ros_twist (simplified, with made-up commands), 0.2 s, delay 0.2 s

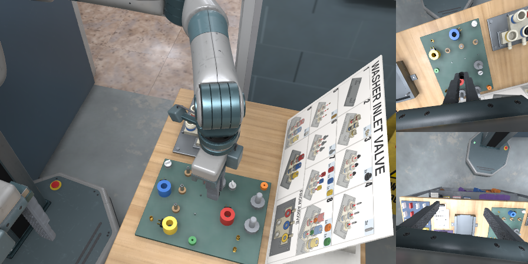R 475 -278 238, 0 0 -100, 0 100 0, 128. L 668 40 90, 1 0 -100, 4 100 0, 14. Camera 777 -346 776, -23 59 -78, 93 36 0

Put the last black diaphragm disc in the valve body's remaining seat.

right_twist: {linear: {x: 0.000, y: 0.000, z: 0.000}, angular: {x: 0.00, y: 0.00, z: 0.00}}
right_gripper: {position: 0.128}
left_twist: {linear: {x: -0.104, y: 0.203, z: 0.001}, angular: {x: 0.02, y: 0.01, z: 0.17}}
left_gripper: {position: 0.011}
